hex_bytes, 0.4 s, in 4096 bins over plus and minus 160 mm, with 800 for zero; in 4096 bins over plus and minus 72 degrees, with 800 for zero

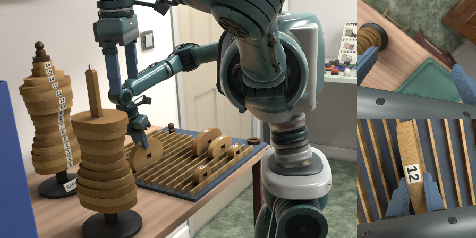R -167 544 1429, 21 93 28, 81 -1 -58, 21. L -119 186 846, 0 100 0, -16 0 -99, 110. Base. Camera 654, -2 31 95, 100 8 0

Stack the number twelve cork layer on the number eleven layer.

87083060779179C842FFF800800800800800800000800800800
